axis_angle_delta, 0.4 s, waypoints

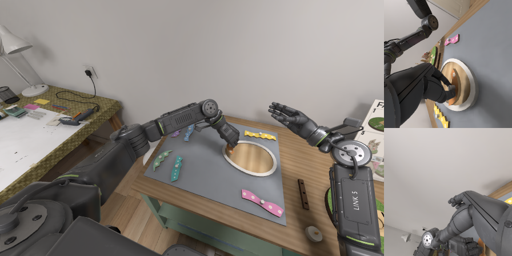R 568 -104 272, 1 99 14, 98 2 -20, 81, tips 13 -10 103, 18 89 104, 3 90 105, -11 90 102, -24 88 86. L 564 3 64, 34 -28 -90, 56 83 -4, 2, tips 13 -30 104, 13 -52 105, 5 -37 60, -9 -34 54, -18 -33 48. Base. Camera 131 27 562, 66 24 -71, 34 -94 0

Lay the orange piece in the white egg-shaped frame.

right position: 0.0 0.0 0.0; rotation: -0.37 -0.93 -0.04 0.1
left position: -0.1 -0.1 -3.0; rotation: -0.29 -0.95 -0.10 5.0; gripper: 0.0; thumb: 0.0 -0.2 -0.1; index: 0.0 0.1 -0.1; middle: 0.0 0.0 0.0; ring: 0.0 0.0 0.0; little: 0.0 0.0 0.0
base: 0.0 0.0 0.0
